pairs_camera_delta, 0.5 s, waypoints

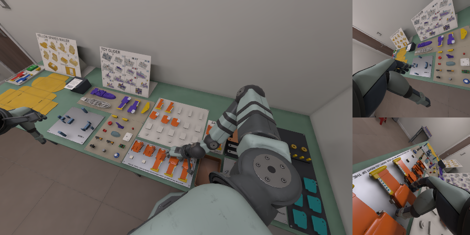R -9 223 724, -4 57 82, -94 -31 17, 60, tips 13 2 105, 19 74 106, 5 74 105, -8 35 52. L -425 35 417, 0 58 81, 52 69 -50, 81, tips 13 10 103, 18 -89 104, 3 -89 105, -11 -90 102. Base. Head -31 54. Camera 749, 0 -58 -81

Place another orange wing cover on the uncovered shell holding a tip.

R: position x=+0 y=-25 z=-7 grip=+1 thumb thumb_x=-1 thumb_y=+1 thumb_z=+0 index index_x=+1 index_y=+1 index_z=+0 middle middle_x=+0 middle_y=+1 middle_z=+0 ring ring_x=+0 ring_y=-1 ring_z=+2 | base forward=+0 left=+0 turn_left=+0.0
